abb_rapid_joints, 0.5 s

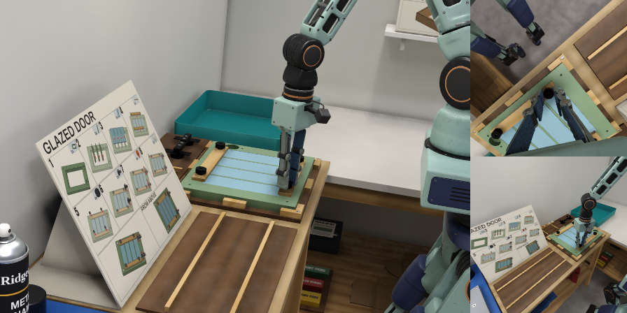R joints 34 30 44 132 -40 32 -114, 379 31 905, 0 0 -100, 42 91 0, 24. Torso joints 394. Base. Camera 198 1592 1534, 18 -92 -35, -97 -22 9
MoveAbsJ [33.9,29.9,43.8,132.0,-40.1,32.0,-113.6], vmax, fine, tool0;
g_MoveTo 23.8;
Set_torso [393.5];
Set_base [0.0,0.0,0.0];

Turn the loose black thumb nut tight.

MoveAbsJ [19.8,24.9,27.4,132.3,-24.3,27.2,-60.5], vmax, fine, tool0;
g_MoveTo 17.8;
